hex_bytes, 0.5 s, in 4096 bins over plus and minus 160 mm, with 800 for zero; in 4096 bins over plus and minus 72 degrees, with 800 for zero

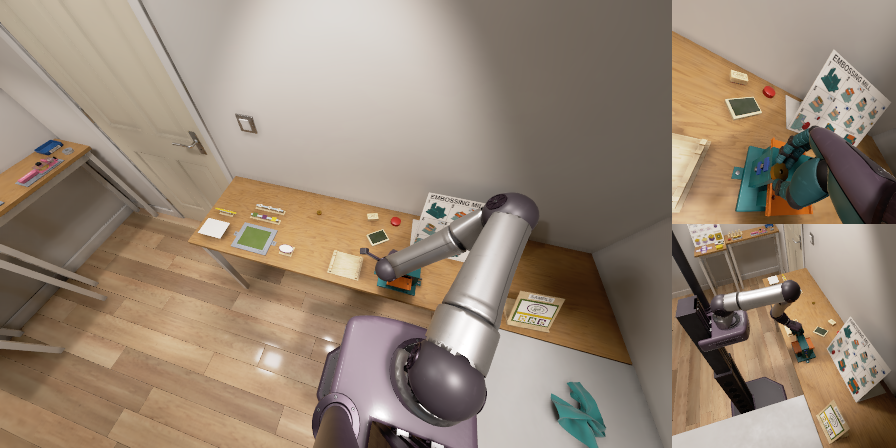R 218 888 380, 0 100 0, 60 0 80, 18, tips 13 30 124, 24 63 125, 5 63 125, -10 42 56, -22 42 51. Base. Camera 1822, 0 83 55, 100 0 0

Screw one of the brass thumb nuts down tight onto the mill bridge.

81580F802801808B4DF6D800800800800800800800800800800800800800800800800800800
